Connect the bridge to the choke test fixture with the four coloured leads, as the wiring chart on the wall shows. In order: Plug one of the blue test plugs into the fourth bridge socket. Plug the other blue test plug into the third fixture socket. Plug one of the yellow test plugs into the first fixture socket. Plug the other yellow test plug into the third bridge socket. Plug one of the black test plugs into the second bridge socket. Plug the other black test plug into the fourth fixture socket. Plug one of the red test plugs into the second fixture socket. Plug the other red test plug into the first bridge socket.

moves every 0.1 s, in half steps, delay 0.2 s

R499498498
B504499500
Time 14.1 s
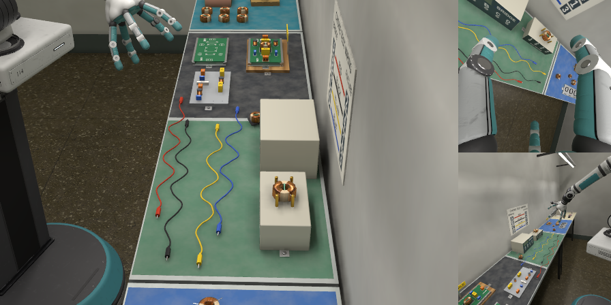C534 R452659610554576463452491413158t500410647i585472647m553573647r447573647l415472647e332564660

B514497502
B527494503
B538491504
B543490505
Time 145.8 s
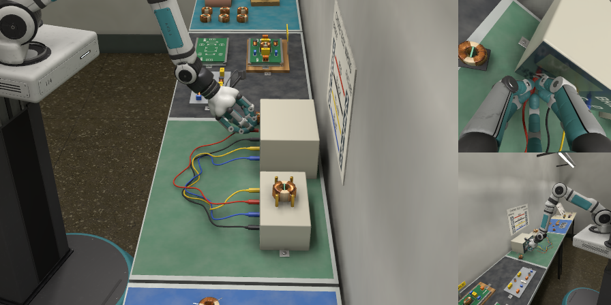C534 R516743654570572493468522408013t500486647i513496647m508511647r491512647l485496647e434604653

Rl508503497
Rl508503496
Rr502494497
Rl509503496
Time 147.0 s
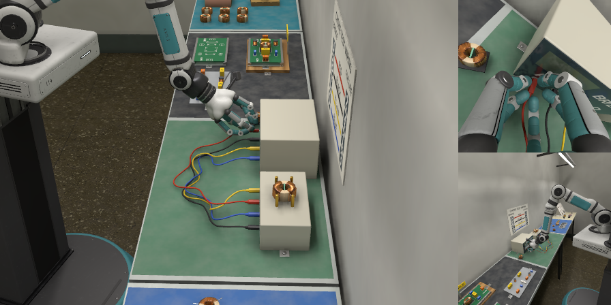C534 R515743653578562494473525407026t500479647i520493647m513517647r487515644l483495643e436606653

R493512500499496484500
R494510499499498491500
R494506499500500496500
R496502498501500497500
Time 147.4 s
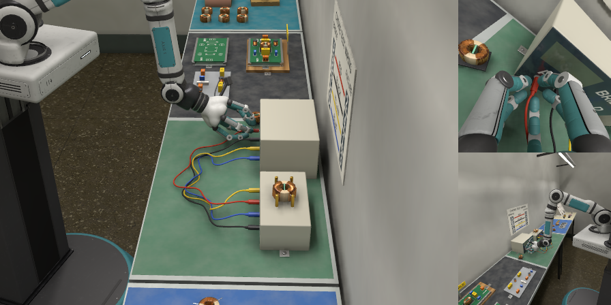C534 R514746654586551496480527406027t500479647i521493647m513517647r487517646l480493646e440613653

hold
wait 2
R497496499t500503500i497501500m498498500r502498500l502501500
Rt500505500i495502500m497496500r503497500l504501500
R497498499498500501500t500505500i495502500m497496500r503496500
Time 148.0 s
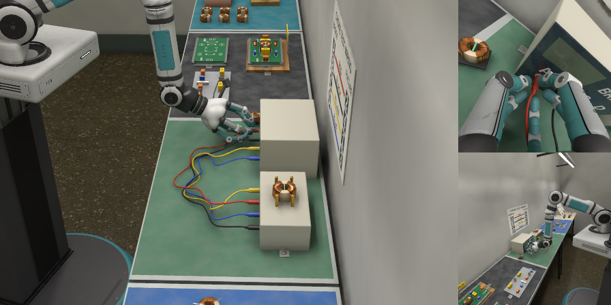C534 R514747654587550496480527406027t500479647i521493647m513517647r487517646l480493646e441615653

R497498499t500505500i494502500m497496500r503496500l504501500
Rt500505500i494502500m497496500r503496500l504502500
Rt500505500i494502500m497495500r503496500l504502500
Rt500505500i494502499m497495500r503496500l505502500
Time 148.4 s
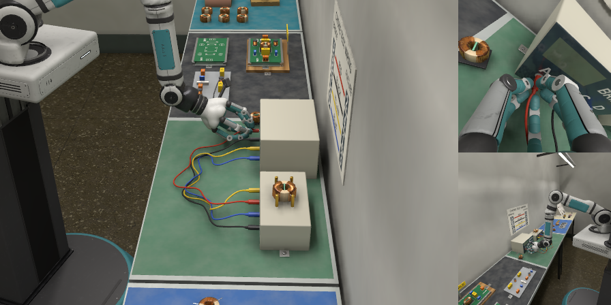C534 R514747654586550496480526406017t500484647i515495647m510513647r490514647l484494646e441615654

Rt500505500i493502500m496495500r503496500l505501500
R500496500t500501499i498500499m499499499r500499499l505501500
R504494500l507502499
R511494498t500503498i494501497m497496497r503497498l505501498
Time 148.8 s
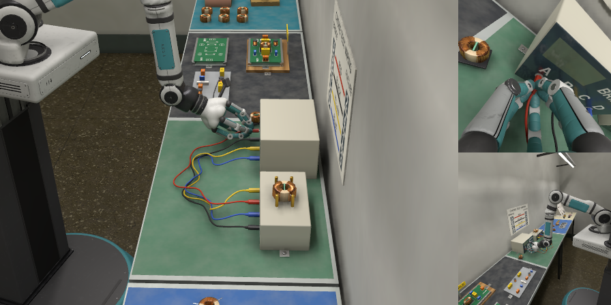C534 R514746654586550496480526406009t500489648i511497648m507510648r492511648l487496648e441615654

R515494498t500515492i479506487m488483488r512484489l518506487
R522492498t500524485i466510474m480472475r520473476l531510474
R527492498t500530477i459513461m476465462r525466463l539513462
R531492497
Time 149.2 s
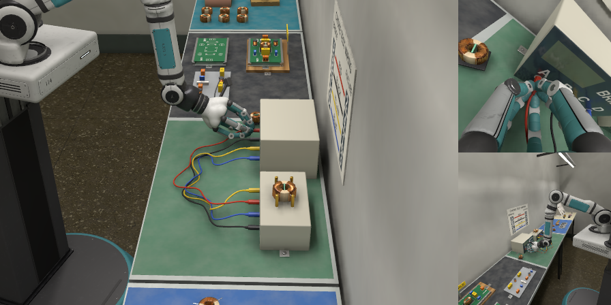C534 R515746654586550496480526406006t500490647i509498647m506510647r492510647l489496648e441615653

R534492498i461511462m478467464
R536492497
R533492496
R520494497
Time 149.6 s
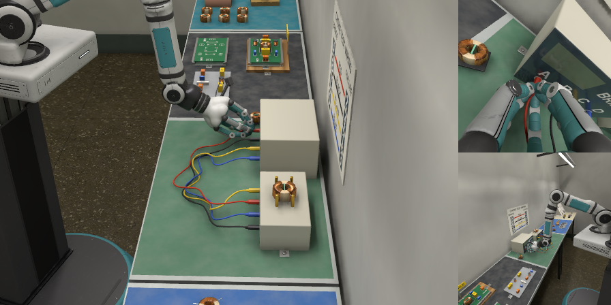C534 R515746654586552496480526405003t500493646i507500646m503509646r493510647l489496647e440614653

R508496497
R505496497502500496500
hold
hold
